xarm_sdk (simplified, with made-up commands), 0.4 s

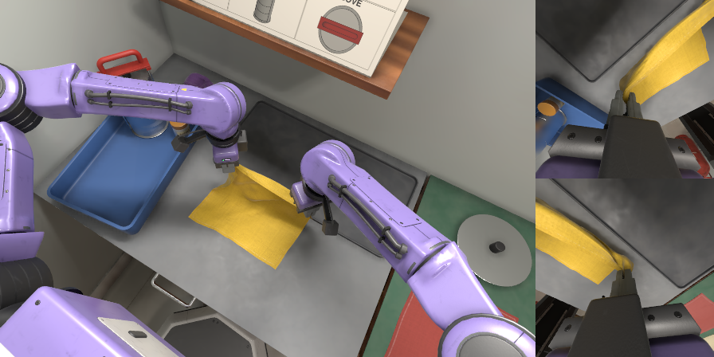R 507 -38 119, 0 0 -100, 79 -61 0, 2. L 486 175 147, 0 0 -100, -75 -66 0, 10. Base. Camera 219 -79 798, 40 22 -89, 55 -84 4
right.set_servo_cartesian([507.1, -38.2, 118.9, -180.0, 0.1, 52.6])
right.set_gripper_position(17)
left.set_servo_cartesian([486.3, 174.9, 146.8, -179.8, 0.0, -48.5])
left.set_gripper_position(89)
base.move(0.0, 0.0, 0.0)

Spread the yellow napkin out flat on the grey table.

right.set_servo_cartesian([490.9, -33.5, 113.2, -180.0, 0.1, 52.6])
right.set_gripper_position(0)
left.set_servo_cartesian([466.7, 179.8, 139.2, -179.8, 0.0, -48.5])
left.set_gripper_position(59)
